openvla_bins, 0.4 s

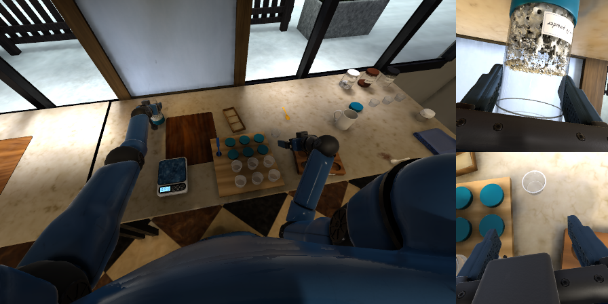R 293 -51 779, -17 -14 97, 96 -22 14, 94. L -426 -259 936, -16 -45 88, -98 15 -10, 76. Base. Head -10 57. Camera 752, 0 -54 -84

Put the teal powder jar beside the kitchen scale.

128 128 128 128 128 128 255 135 130 112 128 128 128 180 128 128 128 128 128
